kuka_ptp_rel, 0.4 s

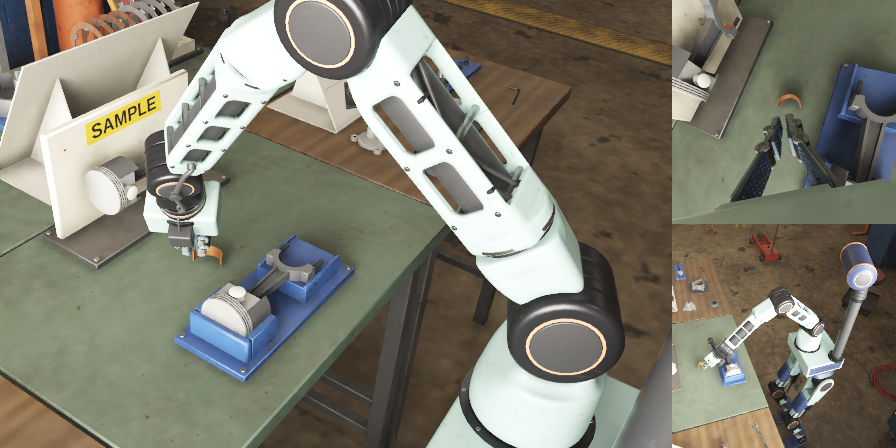R joints -20 38 -20 109 139 -25 100, 579 -85 80, 29 -44 -85, -84 -54 -1, 10. Torso joints 401. Base. Camera -18 589 788, 38 -71 -59, -85 -52 9

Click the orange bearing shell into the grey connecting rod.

PTP_REL {A1 0.65, A2 3.93, A3 1.72, A4 -6.69, A5 5.00, A6 -9.21, A7 5.13}
GRIP(9.8)
